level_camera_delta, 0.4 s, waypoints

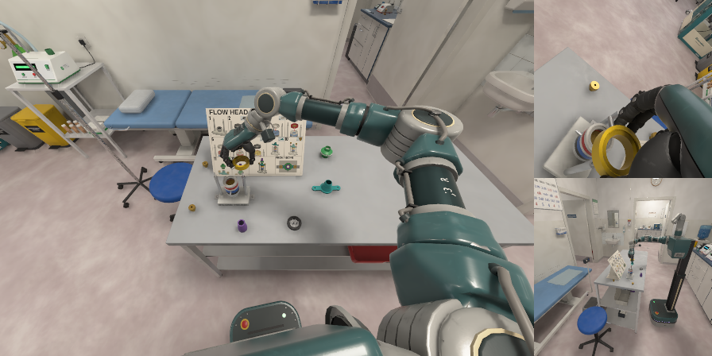R -91 431 407, 0 100 0, -100 0 -9, 49, tips 15 11 124, 24 74 125, 6 74 126, -10 43 56, -22 41 51. Base. Head -10 52. Camera 1513, 0 79 62, 100 0 0

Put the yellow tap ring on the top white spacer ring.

R458477505500431500485t500513499i499494499m500493498r500500500l500500500 B500500500
